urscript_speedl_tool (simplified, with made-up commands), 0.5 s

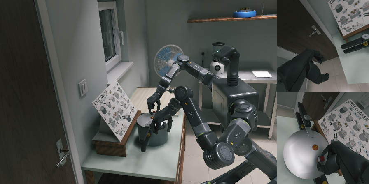R 59 728 1391, 0 100 1, -91 1 -41, 20, tips 15 22 125, 15 71 125, 6 44 73, -10 40 65, -22 40 59. L 76 607 957, 0 100 0, 100 0 4, 44, tips 15 -17 124, 24 -76 125, 6 -77 126, -10 -41 66, -21 -39 60. Base. Camera 911, -3 38 92, 100 7 0

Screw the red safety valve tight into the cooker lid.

right: speedl(in_tool([0.000, 0.001, -0.001, 0.00, 0.00, -1.40]), a=5)
right: rq_move(203)
right: set_thumb([0.000, 0.000, 0.000])
right: set_index([0.000, 0.000, 0.000])
right: set_middle([0.000, 0.000, 0.003])
right: set_ring([0.000, 0.000, 0.000])
right: set_little([0.002, 0.000, 0.000])
left: speedl(in_tool([0.000, 0.000, 0.000, 0.00, 0.00, 0.00]), a=5)
left: rq_move(138)
left: set_thumb([0.000, 0.000, 0.000])
left: set_index([0.000, 0.000, 0.000])
left: set_middle([0.000, 0.000, 0.000])
left: set_ring([0.000, 0.000, 0.000])
left: set_little([0.000, 0.000, 0.000])
set_base([0.000, 0.000, 0.000])
